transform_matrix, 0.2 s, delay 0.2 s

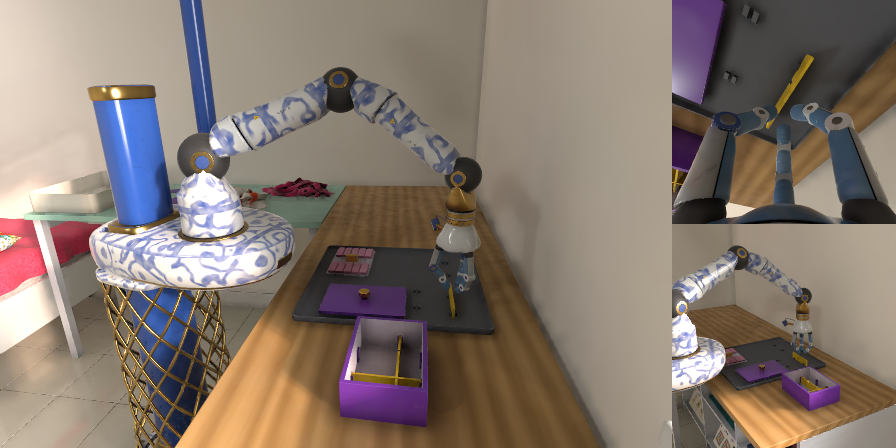R 590 174 69, -1 1 -100, 96 27 -1, 18, tips 0 -17 146, 15 9 146, -15 8 147. Base. Camera 727 -693 509, -42 85 -32, 90 44 -4
matrix: -0.265 0.964 -0.010 0.590 0.964 0.266 0.013 0.174 0.015 -0.006 -1.000 0.069; gripper: 0.018; thumb: 0.000 -0.017 0.146; index: 0.015 0.009 0.146; middle: -0.015 0.008 0.147
base: 0.000 0.000 0.000

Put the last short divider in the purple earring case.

matrix: -0.265 0.964 -0.009 0.590 0.964 0.265 0.013 0.173 0.015 -0.005 -1.000 0.042; thumb: 0.000 -0.018 0.147; index: 0.016 0.009 0.146; middle: -0.014 0.008 0.147
